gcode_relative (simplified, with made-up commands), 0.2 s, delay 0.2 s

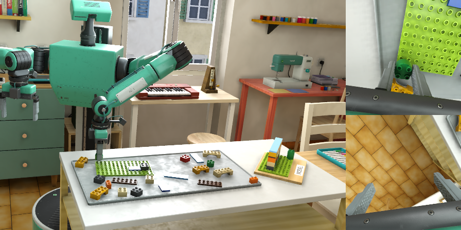R 634 -87 999, 0 1 -100, 0 100 1, 110. L 523 194 828, 0 0 -100, 95 32 0, 30. Base. Camera 2074 569 1514, -95 -6 -29, -9 99 9

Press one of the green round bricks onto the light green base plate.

T2 G91 G1 X0.0 Y-0.3 Z0.0 A0.0 B0.1 C-0.3 S0.0
